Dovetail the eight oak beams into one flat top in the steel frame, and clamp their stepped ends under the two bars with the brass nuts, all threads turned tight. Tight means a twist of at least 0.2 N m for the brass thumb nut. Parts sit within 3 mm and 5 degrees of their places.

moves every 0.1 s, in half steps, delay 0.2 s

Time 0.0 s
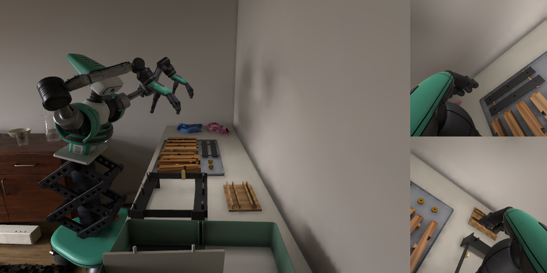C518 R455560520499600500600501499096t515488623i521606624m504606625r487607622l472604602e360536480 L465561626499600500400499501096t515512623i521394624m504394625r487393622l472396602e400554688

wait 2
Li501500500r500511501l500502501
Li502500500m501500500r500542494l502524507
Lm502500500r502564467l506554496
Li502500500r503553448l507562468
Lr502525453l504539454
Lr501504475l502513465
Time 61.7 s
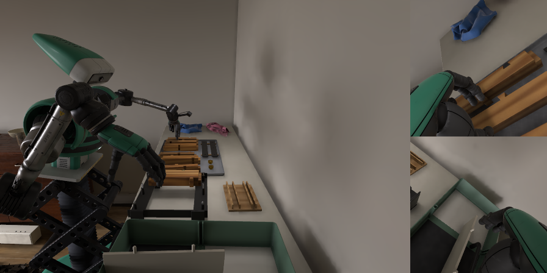C518 R460571380499600501600501504096t515488623i521606624m504606625r487607622l472604602e382586383 L455628634500600501503501400041t515481625i524425625m506425626r490460566l478461560e376564634

hold
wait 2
L508514501498500500500
L514530501
L512538501
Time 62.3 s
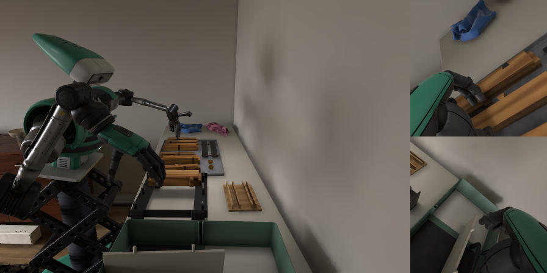C518 R460571380499600501600501504096t515488623i521606624m504606625r487607622l472604602e382586383 L455628634500600501503501400041t515481625i524425625m506425626r490460566l478461560e376564634

L506534499
L500522500
hold
hold
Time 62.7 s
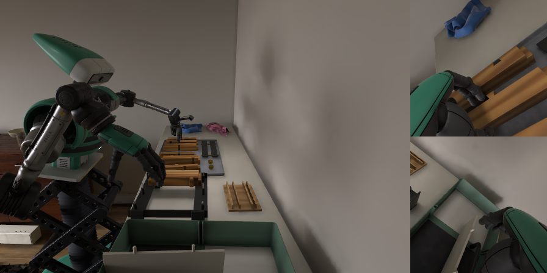C518 R460571380499600501600501504096t515488623i521606624m504606625r487607622l472604602e382586383 L458635634500600500503500400041t515481625i524425625m506425625r490460566l478461560e379565634

hold
Lt500497500i500503500m500502500
Lt500495500i500505500m500504500
Lt500495500i500505500m500504500
Lt500495500i500505500m500504500
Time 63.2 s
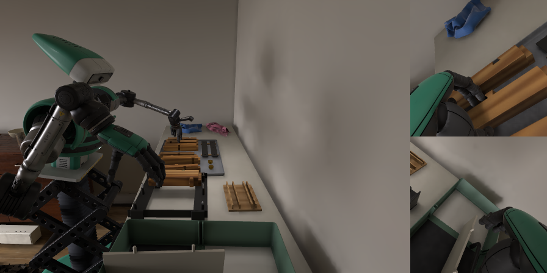C518 R460571380499600501600501504096t515488623i521606624m504606625r487607622l472604602e382586383 L458635634500600501503501400040t515481625i524425625m506426625r490460566l478461560e379565634

Lt499500500i500505500m500505500
Li500501500
Lt500498499i500501499m500499500
Lt501486497i499505499m500502499r500500499l501500499
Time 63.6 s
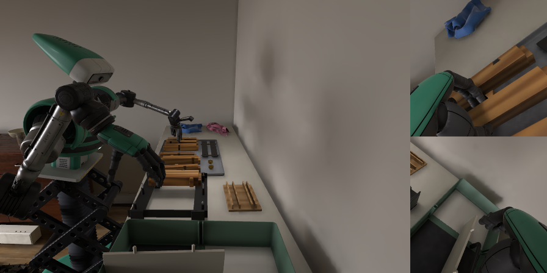C518 R460571380499600501600501504096t515488623i521606624m504606625r487607622l472604602e382586383 L458635634500600501503501400032t515477625i524430626m506430625r490460566l478461560e379565634

Lt502475493i499511497m500507497r500500497l501500497
Lt503470490i498515496m499512496
Lr500500497
Lt503472491m499512496r500500497l501499497
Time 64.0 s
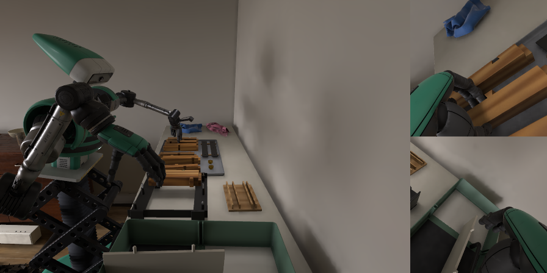C518 R460571380499600501600501504096t515488623i521606624m504606625r487607622l472604602e382586383 L458636634500600500503500400029t515475624i524431625m507431625r490460565l479461559e379565634

hold
Lr500500497
Lr500499497l500500498
L498496500
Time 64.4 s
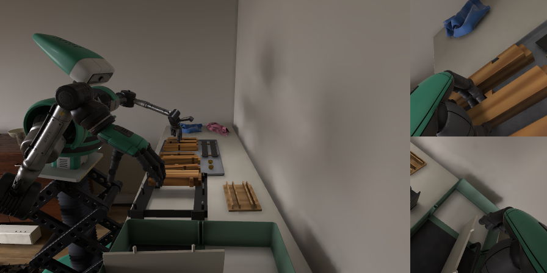C518 R460571380499600501600501504096t515488623i521606624m504606625r487607622l472604602e382586383 L458636634500600500503500400028t515475624i523431625m506431625r490460561l479460555e379565634

L498472500r500499497l500500498
L500440498500502500500
L502410480500512500500
L506392457500524498500r500499499l500499499
